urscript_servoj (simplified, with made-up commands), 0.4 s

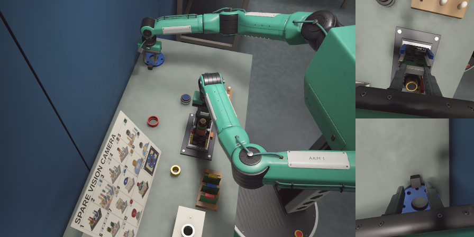R joints 43 52 -38 47 63 -80 98, 606 -676 60, 0 1 -100, 92 -40 0, 42. L joints 75 -16 -101 75 -101 78 -21, 438 -250 133, -1 -3 -100, -91 41 0, 35. Torso joints 803. Base. Camera 724 383 1115, -14 -54 -83, -98 21 3
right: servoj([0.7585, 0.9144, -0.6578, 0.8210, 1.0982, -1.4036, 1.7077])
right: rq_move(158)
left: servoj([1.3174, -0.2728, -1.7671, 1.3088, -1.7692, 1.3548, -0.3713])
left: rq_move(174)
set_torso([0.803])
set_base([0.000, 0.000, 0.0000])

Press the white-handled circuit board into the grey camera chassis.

right: servoj([0.7640, 0.9102, -0.6594, 0.8110, 1.0964, -1.4039, 1.7028])
left: servoj([1.3136, -0.2706, -1.7712, 1.3060, -1.7713, 1.3487, -0.3749])
left: rq_move(197)
set_torso([0.802])
set_base([0.000, 0.000, 0.0001])
